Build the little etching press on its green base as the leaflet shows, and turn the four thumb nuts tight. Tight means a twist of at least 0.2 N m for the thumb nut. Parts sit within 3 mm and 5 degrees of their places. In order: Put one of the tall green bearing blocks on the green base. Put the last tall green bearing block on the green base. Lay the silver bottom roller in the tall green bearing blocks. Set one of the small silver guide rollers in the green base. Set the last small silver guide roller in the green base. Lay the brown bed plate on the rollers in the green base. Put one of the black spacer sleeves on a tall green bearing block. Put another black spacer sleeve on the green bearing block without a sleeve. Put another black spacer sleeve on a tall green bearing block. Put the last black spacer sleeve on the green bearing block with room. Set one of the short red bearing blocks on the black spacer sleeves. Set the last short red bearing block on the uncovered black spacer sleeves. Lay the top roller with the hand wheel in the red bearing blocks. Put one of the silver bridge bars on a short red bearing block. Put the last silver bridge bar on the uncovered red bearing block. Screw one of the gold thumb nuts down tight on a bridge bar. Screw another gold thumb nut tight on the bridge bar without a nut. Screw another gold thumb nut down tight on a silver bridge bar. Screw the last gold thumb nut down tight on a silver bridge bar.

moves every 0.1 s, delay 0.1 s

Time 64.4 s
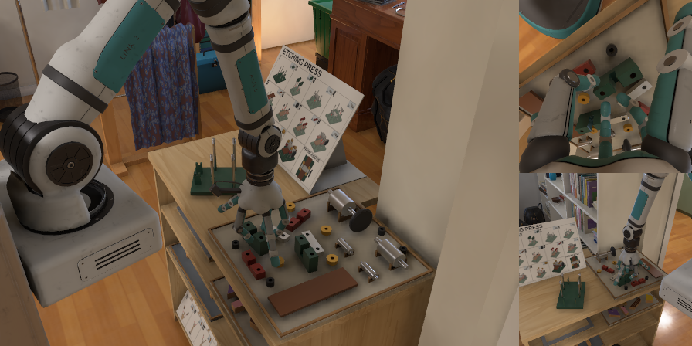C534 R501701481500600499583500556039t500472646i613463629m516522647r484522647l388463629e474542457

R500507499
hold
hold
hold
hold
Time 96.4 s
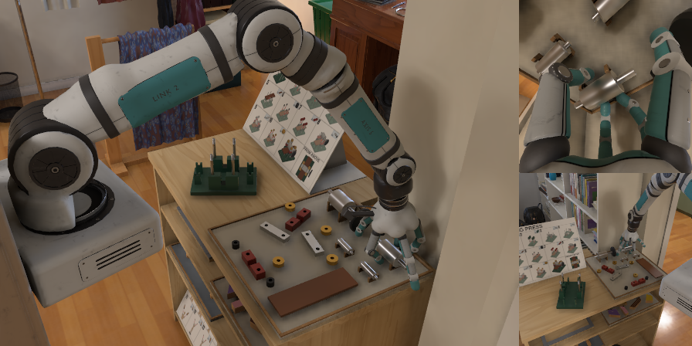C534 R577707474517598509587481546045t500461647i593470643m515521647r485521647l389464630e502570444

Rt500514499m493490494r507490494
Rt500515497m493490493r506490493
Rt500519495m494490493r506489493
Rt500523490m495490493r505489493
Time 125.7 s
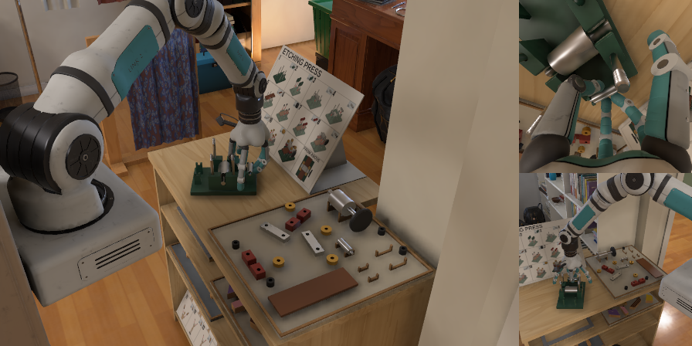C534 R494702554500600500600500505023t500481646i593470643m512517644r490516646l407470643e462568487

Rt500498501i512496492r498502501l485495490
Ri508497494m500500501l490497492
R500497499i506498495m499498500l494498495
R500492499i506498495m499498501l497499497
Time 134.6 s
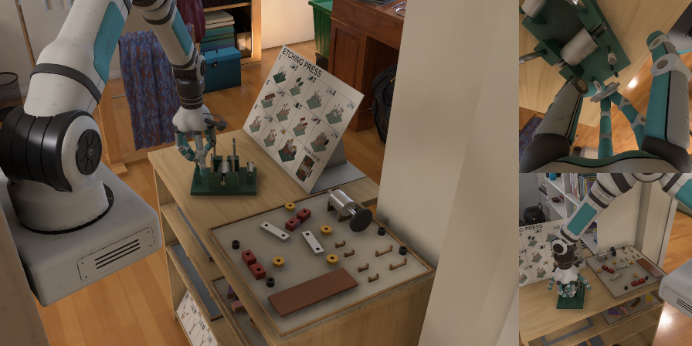C534 R457693553500600499400499499013t500484647i589471645m508512647r492512646l411471645e442555486

hold
R500500499
hold
hold
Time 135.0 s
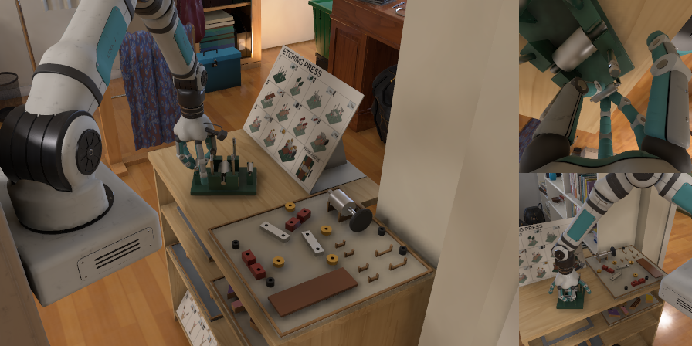C534 R457698553500600500400500499013t500484647i589471645m508512647r492512646l411471645e442557488

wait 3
R500499499498500499500t500514493i501499500m496489494r503491496l499500499
R500499499493501499500t501517490m494486492r505489494
R500500499490502500500
R500501500491501500500i499500500
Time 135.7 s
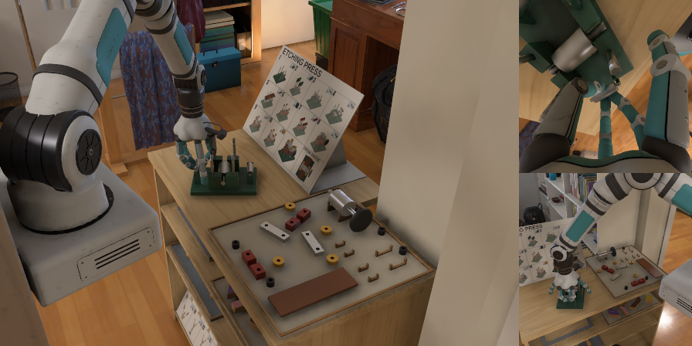C534 R457698553500600493400500500012t500485647i590470645m507511647r492511646l410471645e442561490

R499501500494500500500
R499500502
R500500501502500500500m495486492l501500501
R500501499506500500500
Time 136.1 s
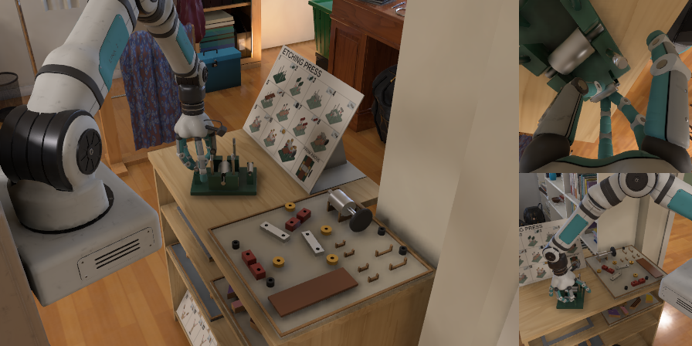C534 R457699553500599486400500500012t500485647i589471645m507511647r492511646l410471644e442564492

R500502498509500500500
R500503497510500500500
R500504497508500500500
R500504497
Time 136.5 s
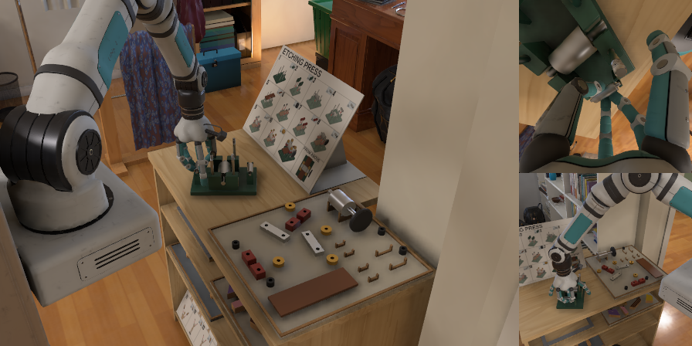C534 R457700553500600497400500500012t500485647i589471645m508511647r492511646l411471645e442560490

R500503498
hold
hold
hold
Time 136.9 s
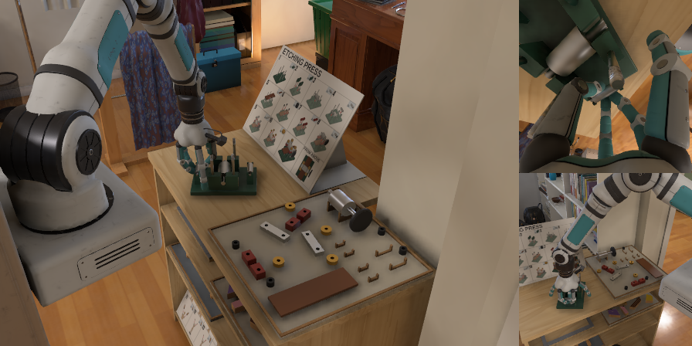C534 R457702553500600500400500500012t500485647i589471645m508511647r492511646l411471645e443560490

Rt500509495m497493496r502494497
Rt500499500m500499500r501500500
Rm501500500r500501500
Rm501501500r499501500
Rt500500499
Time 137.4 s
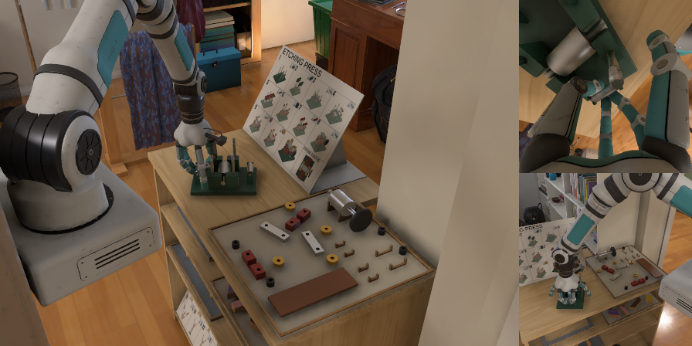C534 R457702553500600500400500500015t500483648i589471645m508512647r492513646l411471645e443560490

Ri502500499m501501500r499501500l498500499
Rt500496500i503499499m504505500r496504500l497499499
Rt500492499i513496493m507508499r494507500l487496492
Rt500489499i516495490m507509499r493509500l487496492
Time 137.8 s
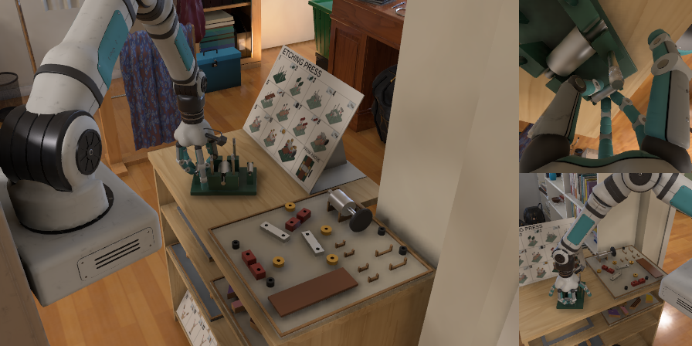C534 R457702553500600500400500500024t500479647i594469643m511516646r489516646l407470644e443560490

Rt500489499i515495490m507509500r492510500l487496492
Rt500490500i511497492m507509500r492510500l488496491
Rt500490501i508498494m507510501r492510501l490497492
Rt500489500m507510500r493510500
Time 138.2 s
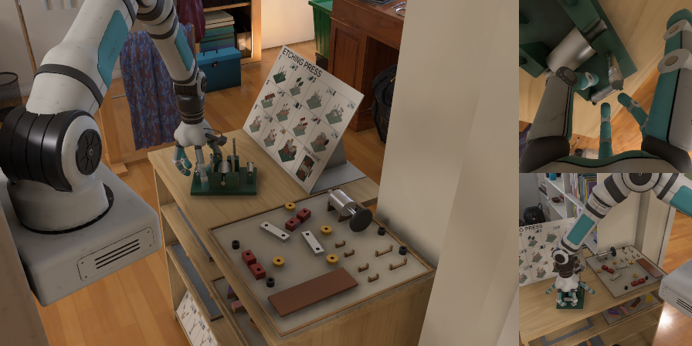C534 R457702553500600500400500500047t500467646i609465633m518525646r481526646l393465634e443560490

Rt500489500i503499497m507510500r493510500l496499496
Rt500490500m506509500r494508500
Rt500494500
Ri503499497
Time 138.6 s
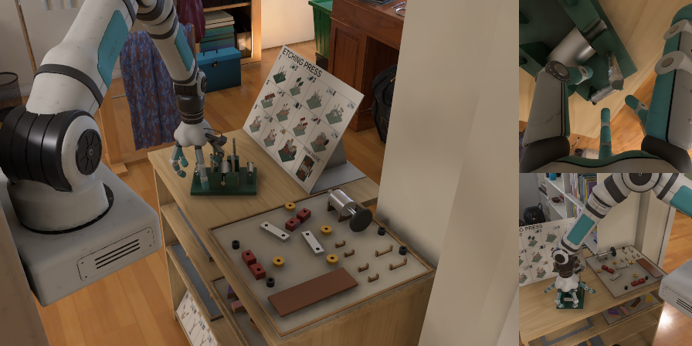C534 R457702553500600500400500500075t500454647i610464632m526537646r473537646l388464630e443560490

Rm501501500
hold
Ri502499498
R500494499
R500487499
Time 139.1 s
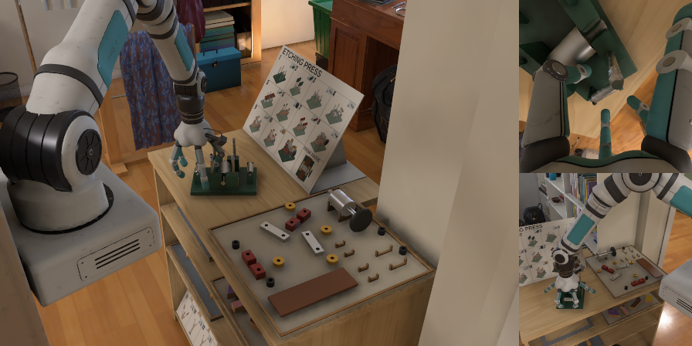C534 R457701553500600500400500500077t500453646i612464630m527538646r473538647l388464629e443560489

R500475499
R500461499
R501455497
R502459494
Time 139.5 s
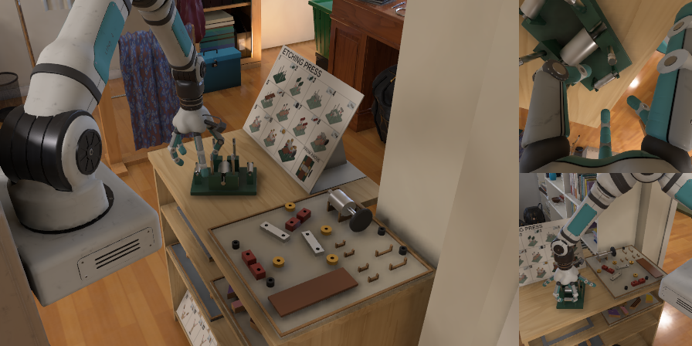C534 R457687553500600500400500500078t500453646i613463629m527538646r473538647l387464629e441551484

R508470484500502500500
R516481470500505500500
R524491457500508500500
R528499449500512500500
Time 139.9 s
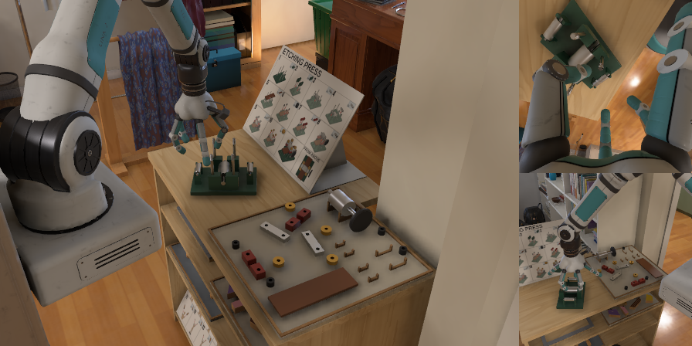C534 R462678544500600500400500505078t500453646i613463629m527538646r473538647l387464629e442543477

R530503445499516500500
R530505444499517500500
R530505445500517500500
R530505445500517500500
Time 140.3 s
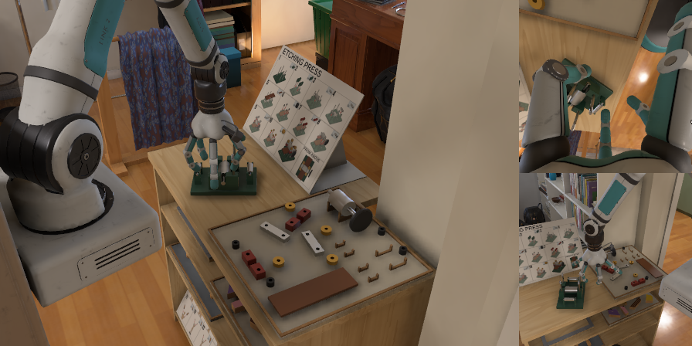C534 R476680519500600500405500531078t500453646i613463629m527538646r473538647l387464629e450535465

R531505444499517500500
R531506444499518500500
R530505445500518499500
R530505445500517499500
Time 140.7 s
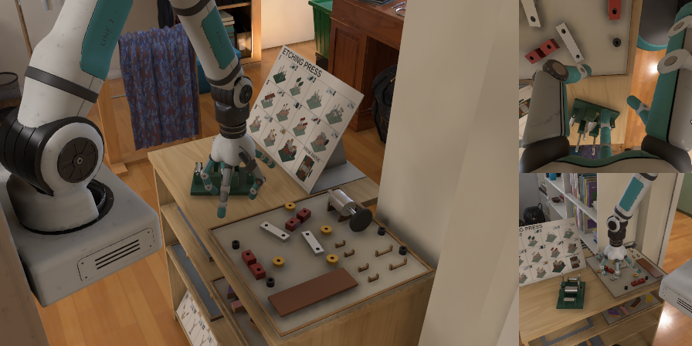C534 R488683498499600500414499552078t500453646i613463629m527538646r473538647l387464629e456532458

R531505445499517499500
R531506444499517500500
R530506444499517500500
R531505445499517499500
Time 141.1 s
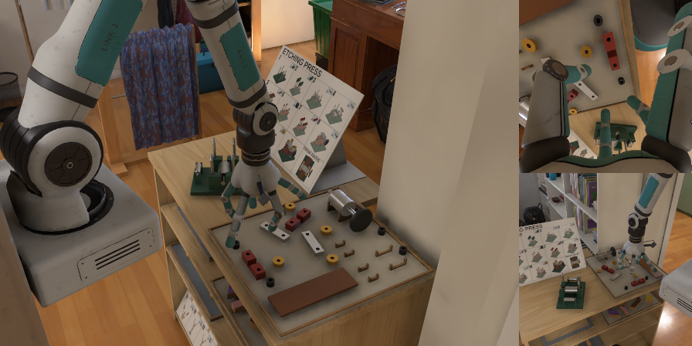C534 R502686472499600501433499574078t500453646i613463629m527538646r473538647l387464629e467531445

R531506445499517499500
R531508445500516499500
R528512450500512500500
R523516459499507500500
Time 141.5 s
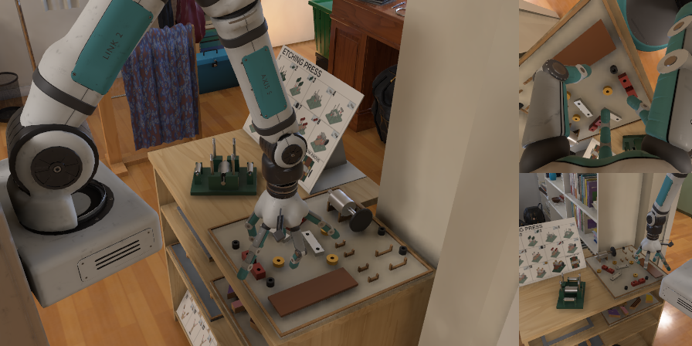C534 R513688452500600501449499586078t500453646i613463629m527538646r473538647l387464629e474532436

R515521472499503499500
R507523487499501499500
R502519496
hold
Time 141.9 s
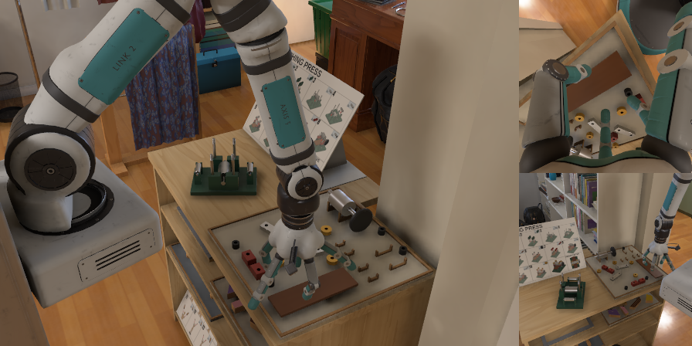C534 R519698442500600500454500589078t500453646i613463629m527538646r473538647l387464629e486540432

hold
hold
hold
hold
hold
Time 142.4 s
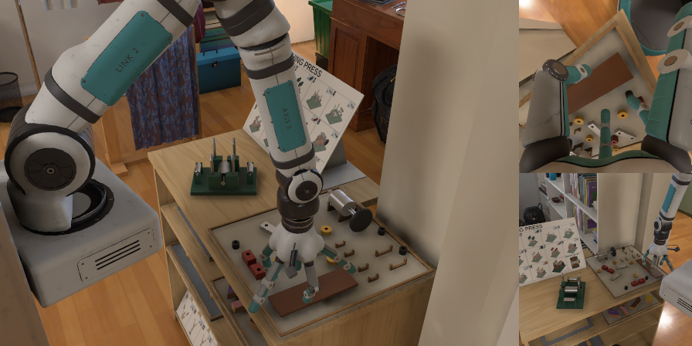C534 R519699442500600500453500588078t500453646i613463629m527538646r473538647l387464629e486540432

hold
R499500499
hold
R500504499
R500508499
R500515499
R499519499
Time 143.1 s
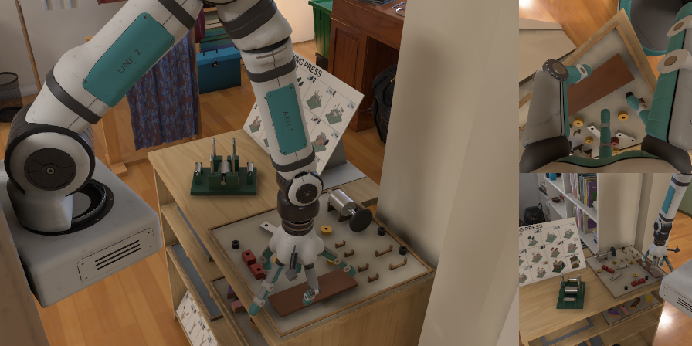C534 R519701442500600500453500588078t500453646i613463629m527538646r473538647l387464629e488543433

R499519499
R499514500
R499507500
R499502499
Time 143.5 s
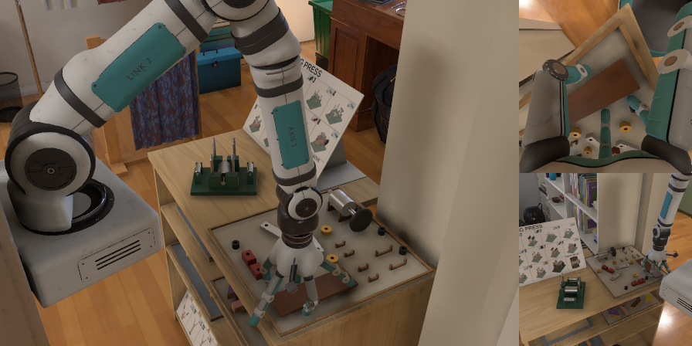C534 R519709442500600500453500588078t500453646i613463629m527538646r473538647l387464629e492548434

hold
hold
R500499500
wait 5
R499500500
hold
hold
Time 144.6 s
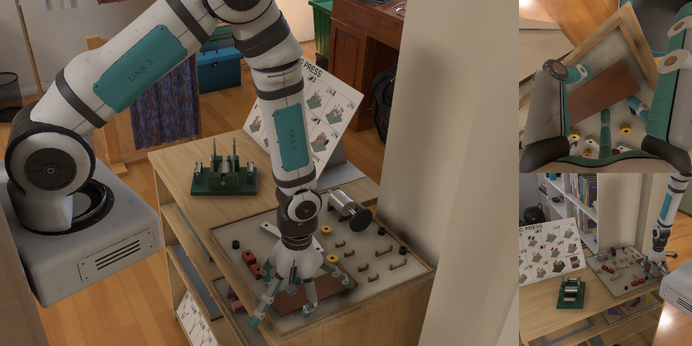C534 R519709442500600500453500588078t500453646i613463629m527538646r473538647l387464629e493548434

hold
Rt500503500m498497500r502497500
Rt500505500m497496500r503496500
hold
Rt500505500m497496500r503496500
Rt500505500m497496500r503496500
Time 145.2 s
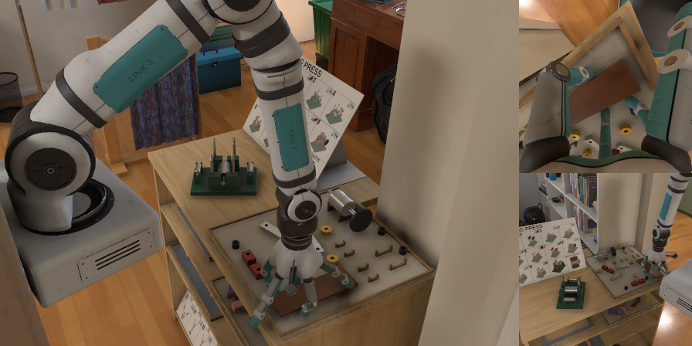C534 R519709442500600500453500588069t500458646i613463629m525534646r475534647l387464629e493548434

Rt500505500m497496500r503496500
Rt500502500m497496500r503496500
Rt500503499m499498499r502498499
Rt500510497i497501502m496493498r505493498l503501503
Rt500516494i494502505m493489495r507489495l505501505
Rt500517493i492503507m492488495r508488495l506502505
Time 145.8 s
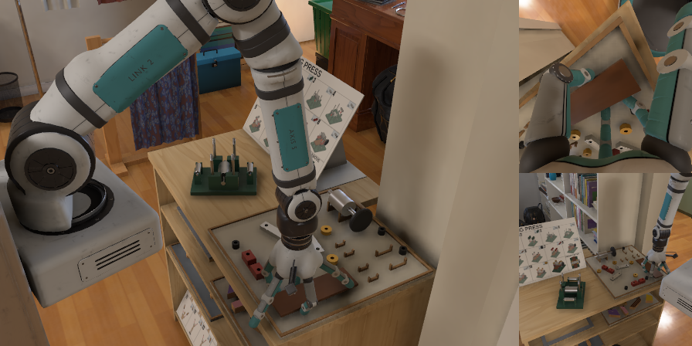C534 R519709442500600500453500588061t500461647i612464630m522531646r478531647l388464629e493548434

Rt500518493i494502505m492487495r508487495l506502505
Rt500517494i496501503r507487496l506502505
Rl506502505
Ri499500501r506487495l506502505
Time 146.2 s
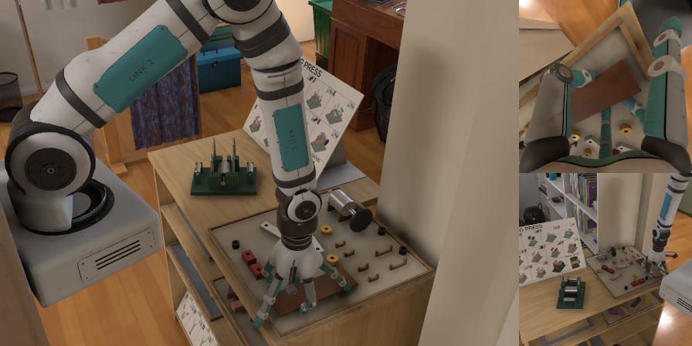C534 R519709442500600500453500588059t500462646i602467639m521531646r479531646l394466635e493548434

Ri503499497m494487496l495498496
Ri503499498l497499497
Ri503499497l497499497
Ri503499497l497499497
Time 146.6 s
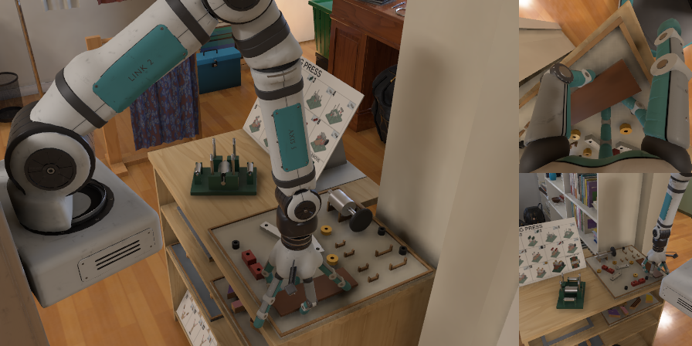C534 R519709442500600500453500588059t500462646i601467639m521530646r479530646l393465635e493548434

Ri503499497l497499497
Ri504499497
Ri504499497
hold
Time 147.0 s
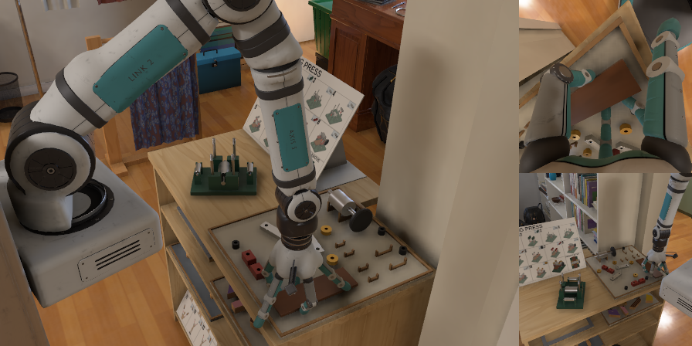C534 R519709442500600500453500588059t500462646i602467639m521530646r479530646l394465635e493548434

hold
hold
R499494499
R499488500
R497481504i503499497l497499497
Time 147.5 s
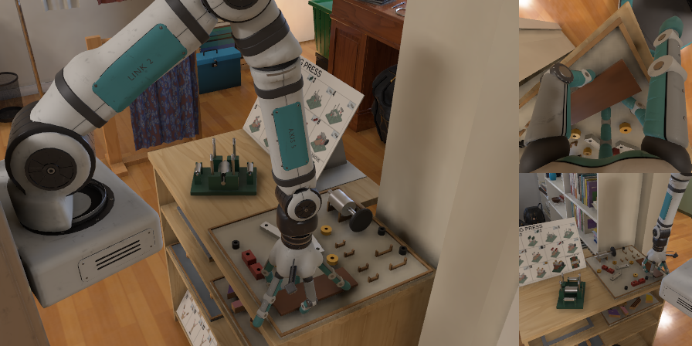C534 R519708442500600500453500588059t500462646i602467638m521530646r479530646l395466636e492548434

R493476509
R488476520500501500500
R481479530500502500500l497499497
R477483537500504499500i503499497
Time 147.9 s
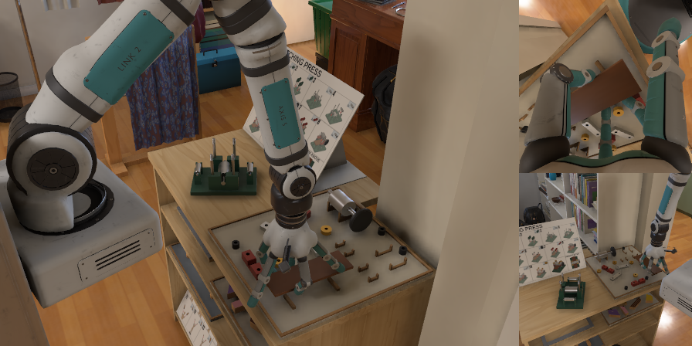C534 R515699448500600500454500589059t500462646i601467639m521530646r479530646l395466636e485541435

R474485540501505499500
R474487541501506499500
R474488541501506499500
R474488542501506499500
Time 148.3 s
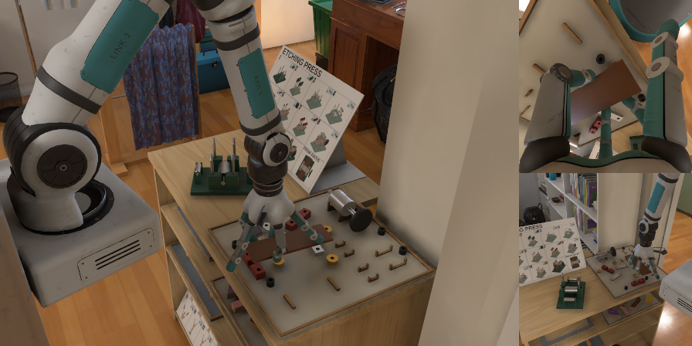C534 R503692468502600500462501593059t500462646i600468640m521530646r479530646l396466637e472535447

R474488542501506499500
R474488542501505499500
R474488542501505499500
R474488542501506499500
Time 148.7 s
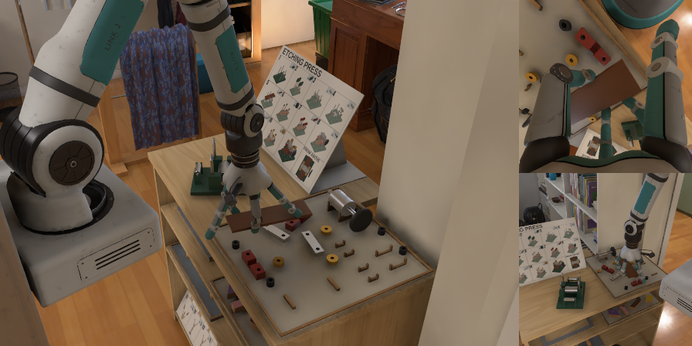C534 R494688484504600500469502595059t500462646i600468640m521530646r479530646l396466637e464533453

R474488541501506499500
R474488541501506499500
R474488541501506500500
R475488541501506500500
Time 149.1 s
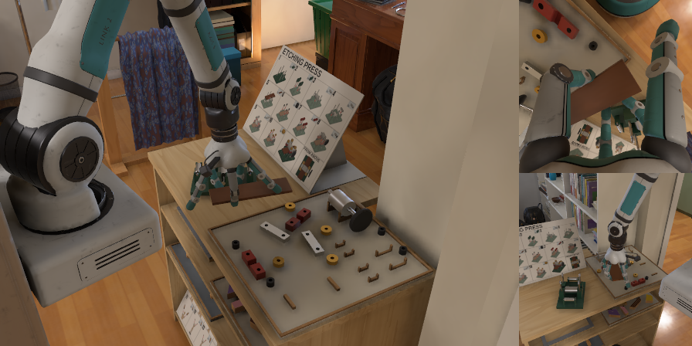C534 R481683505506600499479502598059t500462646i600468640m521530646r479530646l396466637e452532460

R475488541501506499500
R474488541501505499500
R474488541501505499500
R474488541501506499500
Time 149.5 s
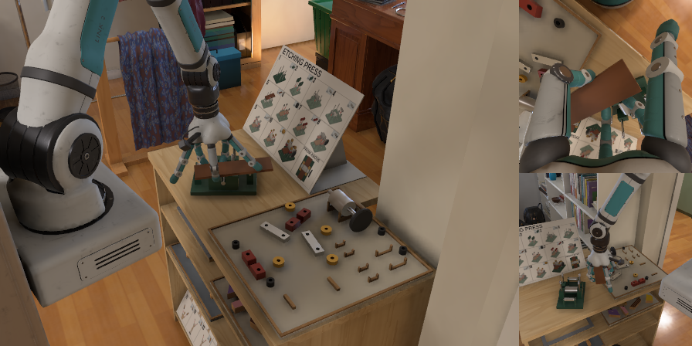C534 R470678523508600499488502599059t500462646i600468640m521530646r479530646l396466637e445534466

R474487542501506499500
R474488542501505499500
R475489541501505499500
R476492538501504499500
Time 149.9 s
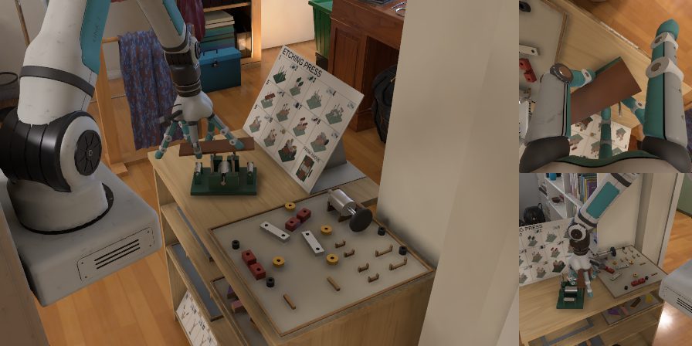C534 R459674541509600499496501600059t500462646i600468640m521530646r479530646l396466637e438538472

R478496534501503500500
R483503526
R488510518
R494521509501500500500
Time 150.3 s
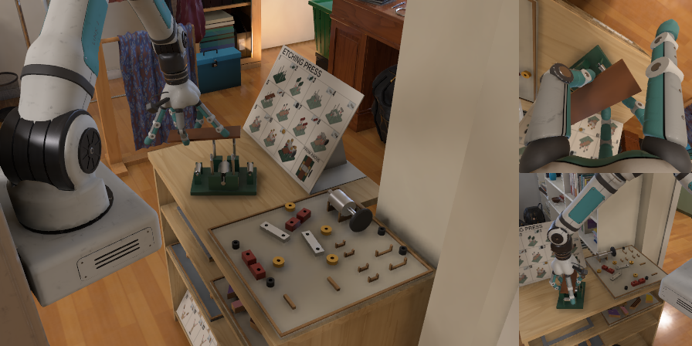C534 R452675554509600499499501600059t500462646i600468640m521530646r479530646l396466637e435544479

R498530503
R500536499
R500536498
R500530498
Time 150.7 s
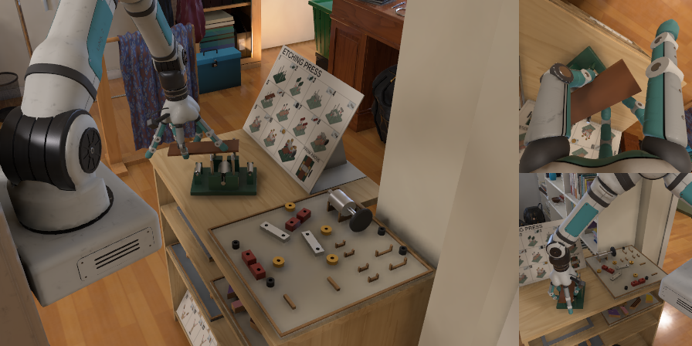C534 R451688555509600500499501600059t500462646i600468640m521530646r479530646l396466637e436550484

R500520498
R500509499
hold
R500499499
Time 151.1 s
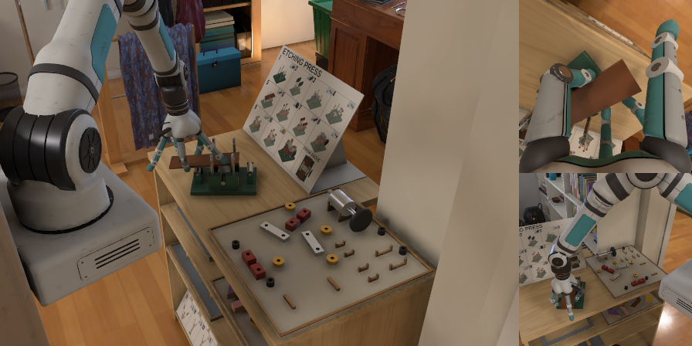C534 R451696555509600500499500600059t500462646i600468640m521530646r479530646l396466637e436556488

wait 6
R500498498
hold
hold
R500498499
hold
hold
R501499498500500501500
R501499498500500503500
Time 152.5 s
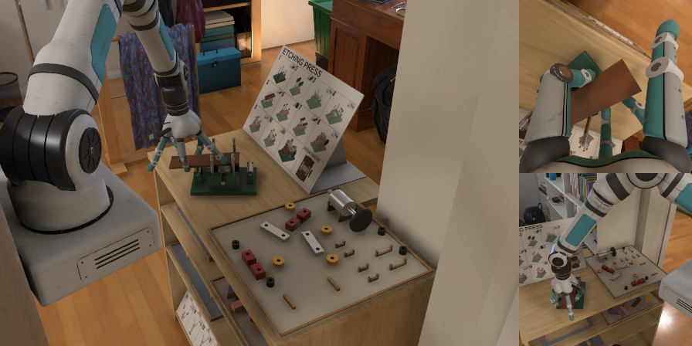C534 R451696554509600500499500600059t500462646i600468640m521530646r479530646l396466637e436556488

R501500498499500505500
R500500499499500505500
R500501498
R500502498
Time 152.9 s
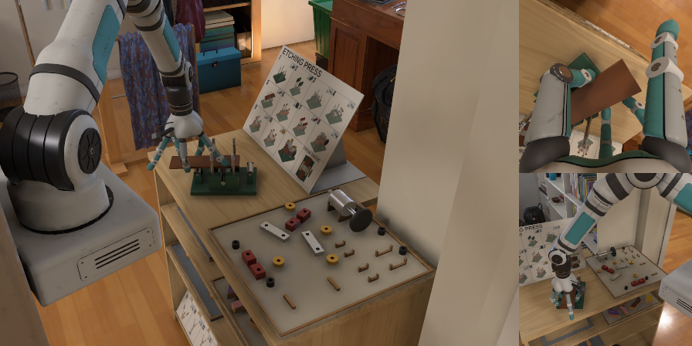C534 R451696554503600499499501600059t500462646i600468640m521530646r479530646l396466637e438557488

R500503498
R500503499
R500503499
R500503498
